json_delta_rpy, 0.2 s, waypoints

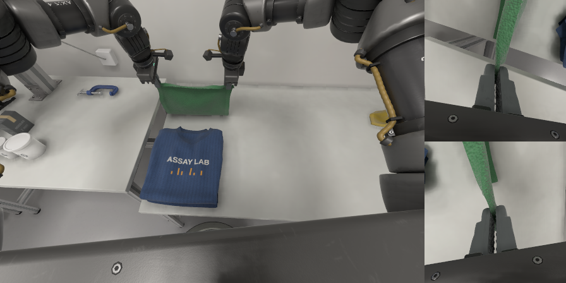R 668 -122 993, 33 -5 -94, 93 -12 34, 5. L 707 171 991, 33 -4 -94, -93 12 -34, 4. Base. Head -5 55. Camera 123 -6 1383, 57 -5 -82, -9 -100 0

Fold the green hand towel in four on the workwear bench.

{"right": {"position": {"x": -0.8, "y": 0.1, "z": 27.8}, "rotation": {"roll": -0.1, "pitch": -0.1, "yaw": 0.0}}, "left": {"position": {"x": -0.8, "y": 0.1, "z": 28.7}, "rotation": {"roll": 0.0, "pitch": -0.2, "yaw": 0.0}, "grip": 0.00}, "base": {"forward": -0.1, "left": 0.0, "turn_left": 0.0}, "head": {"pan": 0.2, "tilt": -0.1}}
